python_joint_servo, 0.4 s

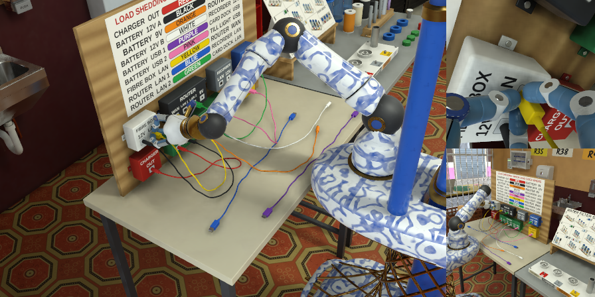R joints -3 51 57 103 56 -71 121, 628 320 190, 91 -1 -41, -41 5 -91, 8, tips 0 -9 142, 13 3 145, -13 5 145. Torso joints 556. Base. Camera -273 1089 975, 52 -61 -60, -80 -60 -8
arm.servo_j([-0.054, 0.891, 0.999, 1.790, 0.974, -1.233, 2.113])
arm.gripper.move(0.008)
arm.move_thumb(0.000, -0.009, 0.142)
arm.move_index(0.013, 0.003, 0.145)
arm.move_middle(-0.013, 0.005, 0.145)
torso.move(0.556)
base.move(0.000, 0.000, 0.000)

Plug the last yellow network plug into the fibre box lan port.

arm.servo_j([-0.048, 0.875, 1.006, 1.801, 0.987, -1.236, 2.111])
arm.gripper.move(0.035)
arm.move_thumb(0.000, -0.029, 0.148)
arm.move_index(0.019, 0.012, 0.147)
arm.move_middle(-0.023, 0.014, 0.147)
